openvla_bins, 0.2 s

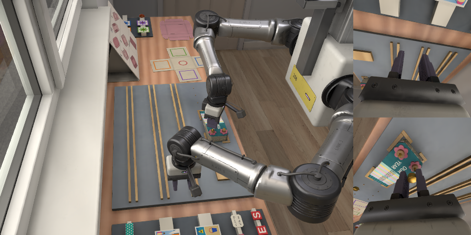R 139 19 1185, -3 74 67, -39 61 -69, 19. L 17 199 950, -3 75 66, -99 6 -11, 35. Base. Camera 894, 3 -75 -66

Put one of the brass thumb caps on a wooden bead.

128 134 127 128 127 127 27 128 128 128 128 128 128 94 128 128 128
